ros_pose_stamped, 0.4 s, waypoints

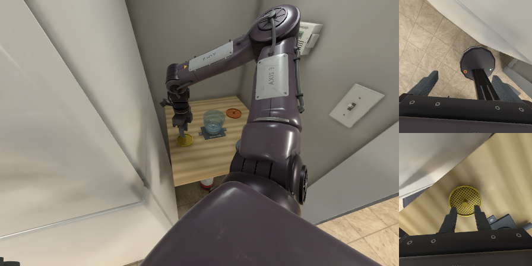R 441 -410 68, 0 0 -100, 32 -95 0, 34. L 321 146 269, 0 0 -100, -18 -98 0, 110. Base. Head -54 45. Camera 102 -68 529, 41 -58 -70, -81 -58 0
right_pose: {position: {x: 0.4411, y: -0.4104, z: 0.0675}, orientation: {x: 0.987, y: 0.163, z: 0.001, w: 0.000}}
right_gripper: {position: 0.0345}
left_pose: {position: {x: 0.3212, y: 0.1459, z: 0.2689}, orientation: {x: -0.996, y: 0.088, z: 0.001, w: 0.001}}
left_gripper: {position: 0.1100}
base: {forward: 0.0000, left: 0.0000, turn_left: 0.000}
head: {pan: -0.950, tilt: 0.777}

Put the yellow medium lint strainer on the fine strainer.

right_pose: {position: {x: 0.4404, y: -0.4104, z: 0.0227}, orientation: {x: 0.987, y: 0.163, z: 0.001, w: 0.000}}
left_pose: {position: {x: 0.3216, y: 0.1457, z: 0.2687}, orientation: {x: -0.996, y: 0.088, z: 0.001, w: 0.001}}
base: {forward: 0.0000, left: 0.0001, turn_left: 0.000}
head: {pan: -0.949, tilt: 0.777}
